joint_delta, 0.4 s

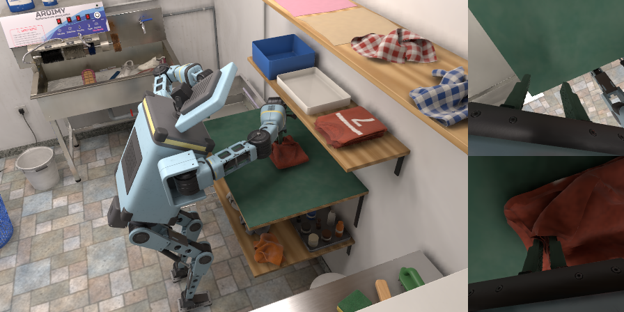R joints 124 -8 -92 52 87 -93 -116, 594 50 914, 8 -10 -99, -9 -99 10, 12. L joints 146 82 -95 141 -72 100 -160, 317 333 982, 1 0 -100, -64 -77 -1, 50. Torso joints 364. Base. Camera -57 -1349 2092, 22 74 -64, 95 -32 -5

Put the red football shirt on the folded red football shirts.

R493511519518500529506522 B500500500
